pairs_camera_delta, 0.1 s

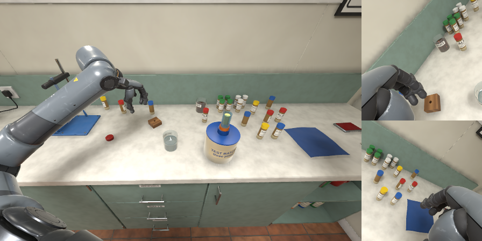R 461 -19 292, 0 78 62, 36 -58 73, 96, tips 17 -13 122, 29 106 123, 6 107 125, -18 107 121. L -178 -62 570, 1 78 63, -42 57 -71, 54, tips 17 -12 123, 27 -82 125, 6 -82 125, -13 -40 67. Head 21 39. Camera 543, 0 -78 -62

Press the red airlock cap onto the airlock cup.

R: position x=+0 y=+0 z=+0 rotation rx=+0.0 ry=+0.0 rz=-0.1 | L: position x=-48 y=+12 z=+19 rotation rx=-0.2 ry=-3.6 rz=-2.6 thumb thumb_x=+0 thumb_y=+0 thumb_z=+0 index index_x=+0 index_y=+0 index_z=+0 middle middle_x=+0 middle_y=+0 middle_z=+0 ring ring_x=+0 ring_y=+0 ring_z=+0
